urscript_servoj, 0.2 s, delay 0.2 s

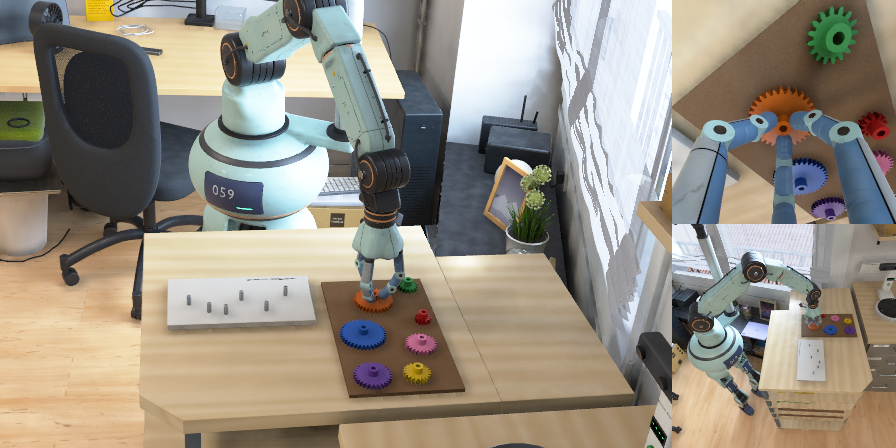R joints -46 48 83 -5 44 -5, 414 434 34, 4 3 -100, 59 81 5, 16, tips 0 -16 147, 13 8 147, -14 8 146. Torso joints 321. Base. Camera 1882 794 1042, -83 -25 -50, -32 94 6
servoj([-0.8054, 0.8418, 1.4412, -0.0795, 0.7629, -0.0803])
rq_move(226)
set_thumb([0.000, -0.016, 0.147])
set_index([0.013, 0.008, 0.147])
set_middle([-0.014, 0.008, 0.146])
set_torso([0.321])
set_base([0.000, 0.000, 0.0000])

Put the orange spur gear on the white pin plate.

servoj([-0.8057, 0.8338, 1.4430, -0.0790, 0.7688, -0.0806])
rq_move(255)
set_thumb([0.000, -0.007, 0.143])
set_index([0.002, 0.000, 0.141])
set_middle([-0.004, 0.003, 0.142])
set_base([0.000, 0.000, 0.0001])
